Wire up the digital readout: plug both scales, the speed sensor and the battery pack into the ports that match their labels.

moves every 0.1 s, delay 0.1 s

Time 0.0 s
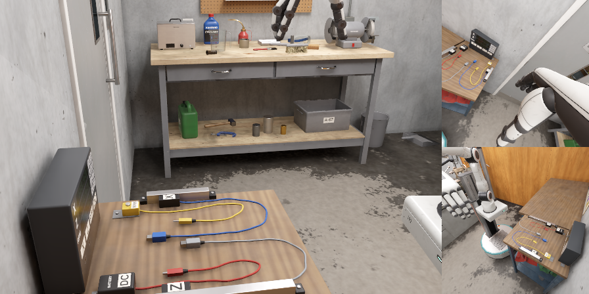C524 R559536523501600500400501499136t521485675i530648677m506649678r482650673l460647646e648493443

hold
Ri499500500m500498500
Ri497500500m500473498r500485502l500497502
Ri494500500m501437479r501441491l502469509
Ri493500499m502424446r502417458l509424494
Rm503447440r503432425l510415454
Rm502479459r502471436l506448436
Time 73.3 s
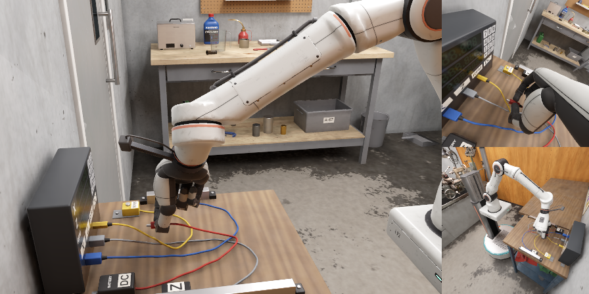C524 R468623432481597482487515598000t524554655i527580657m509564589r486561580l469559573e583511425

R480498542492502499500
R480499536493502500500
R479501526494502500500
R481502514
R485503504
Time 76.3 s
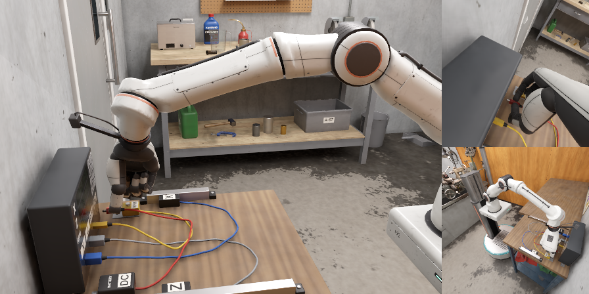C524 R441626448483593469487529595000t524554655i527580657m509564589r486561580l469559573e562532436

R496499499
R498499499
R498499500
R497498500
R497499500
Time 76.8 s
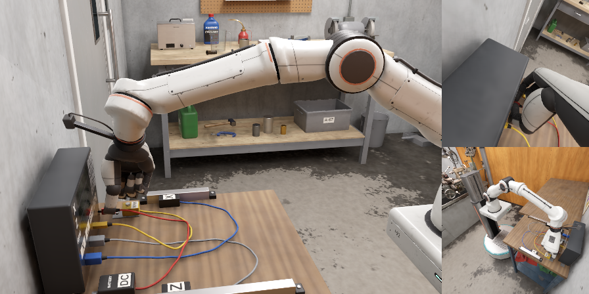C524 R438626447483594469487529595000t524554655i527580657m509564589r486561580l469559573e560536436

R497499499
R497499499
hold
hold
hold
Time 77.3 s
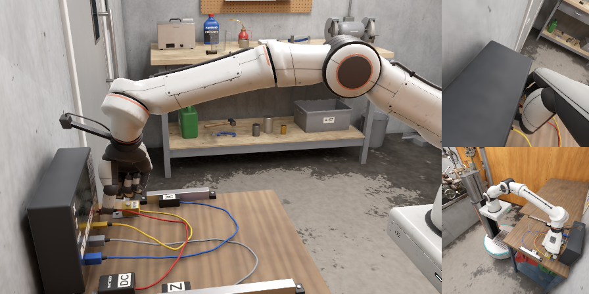C524 R437626447483594469487529595000t523554655i527580657m509564589r486561580l469559573e559537436

hold
hold
R498498499
R496498498
R494499498
R494499498
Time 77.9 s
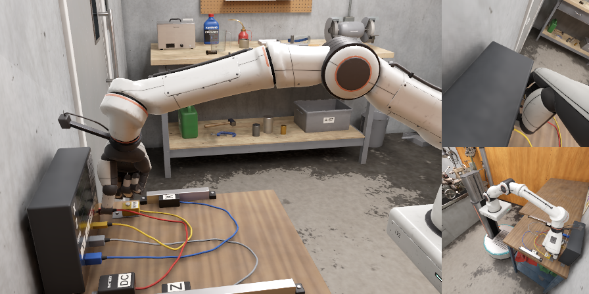C524 R436626447483594469488530595000t522554655i527580657m509564589r486561580l469559573e558538436

R493499498
R493499497
hold
hold
hold
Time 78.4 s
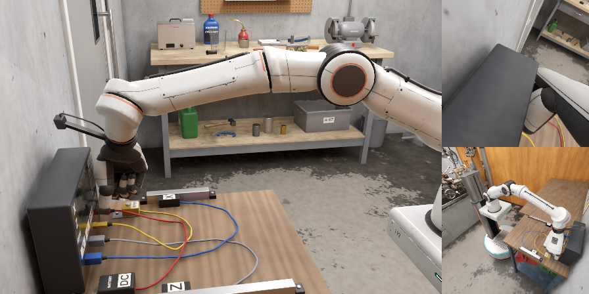C524 R434626447483593469488530595000t521555654i527580658m509564589r486561580l469559573e557541436

R500498499
R502498499
R503499499
R503499499
hold
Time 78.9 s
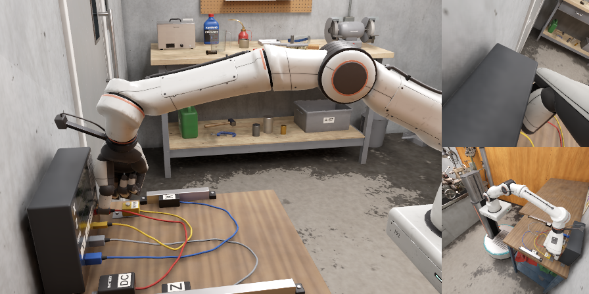C524 R434626447483593469487529595000t522554654i527580658m509564589r486561580l469559573e557540436

hold
Rt502510495i501489494
R501499499t499500500i500499500
Rt500499500i500501500
Rt500498500i500502500
Rt500498500i500502500
Rt500497500i500502500
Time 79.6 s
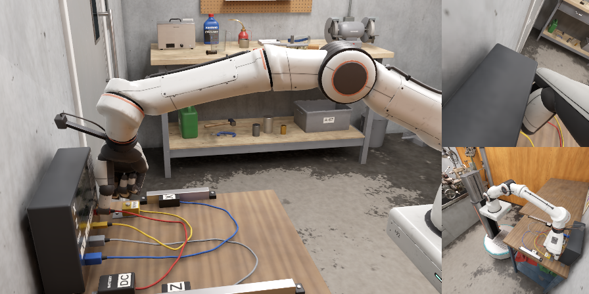C524 R435626447483593469487529595000t522553655i527582658m509564589r486561580l469559573e557540436

Rt501492500i498508499m500498506r500499502l500499502
Rt502493500i498509499m500497510r500497509l501497508
Rt502495500i498505499m500497511r500499507l500499506
R504494501i499500500m500500509r500499504l500499503
R509486502m500501506r500500503l500500502
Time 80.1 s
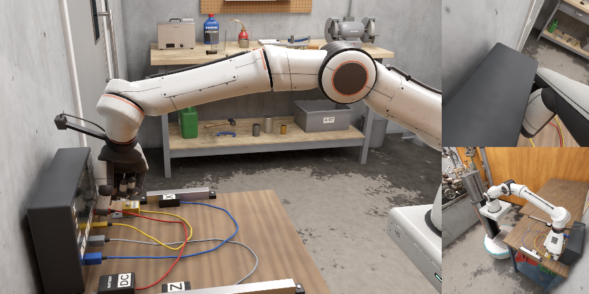C524 R435626447483594469487529595010t524545655i525590657m509561601r486559587l469557579e558539436

R517477501501500501500t501500500
R527472498502500501500m500501502r500500503l501500502
R536471493504500502500t500495500i499504499r500500503l501500502
R541477489506500503500t499489500i499510499l500500502
R544482485508500504500t497485506i497514506r500499502l500500502
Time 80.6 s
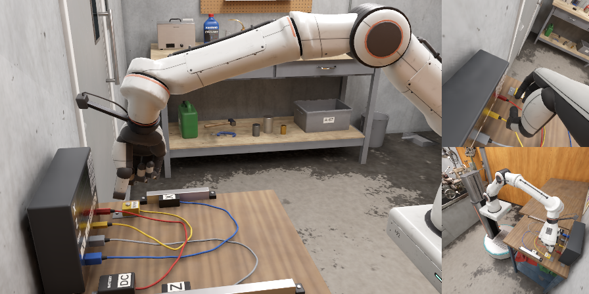C524 R450612445479594474486524596017t524539655i524594656m509562605r486558592l469556582e574518434

R545484483509500504500t494487513i497514513r500499502
R546484483509500504500t497492511l501499501
R545484484508501504500t497497506l501499501
R543485484508501504500t501499501
R539487486507500503500
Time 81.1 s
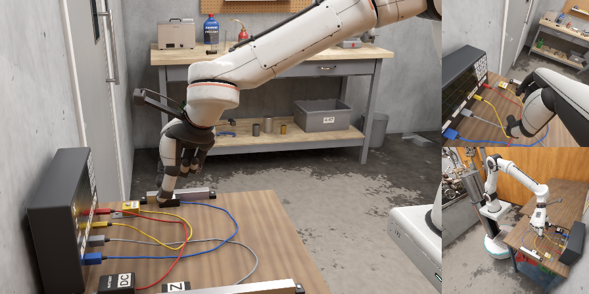C524 R471605438470594487485509598038t519526667i521608669m509562605r486557594l470555584e593504430

R531490489505500502500t502499500
R522492493504500501500
R513495495503500500500
R506498498
R502500500
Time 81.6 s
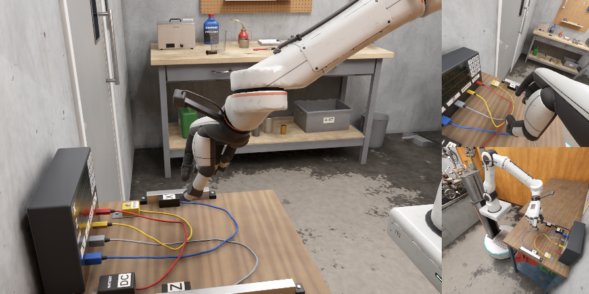C524 R484600434466594495484500599039t521525668i521608669m509562605r486557594l470555584e607498428

hold
hold
hold
hold
hold
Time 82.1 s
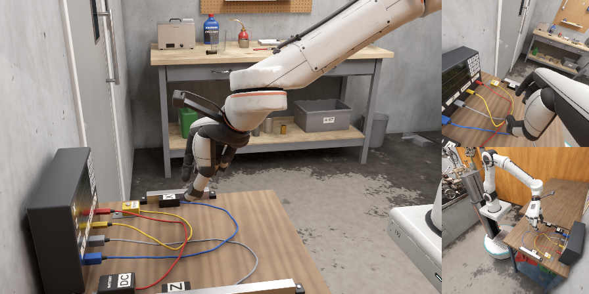C524 R484600434467594495484500599039t521525668i521608669m509562605r486557594l470555584e607498428

hold
hold
hold
hold
hold
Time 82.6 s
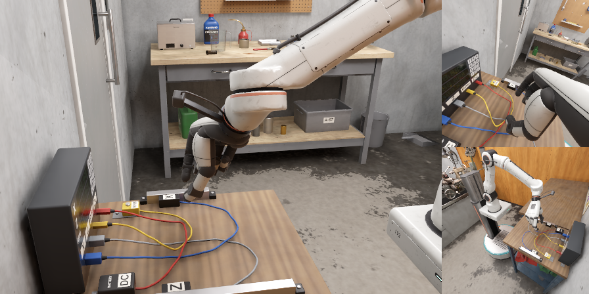C524 R484600434467594495484500599039t521525668i521608669m509562605r486557594l470555584e607498428

done
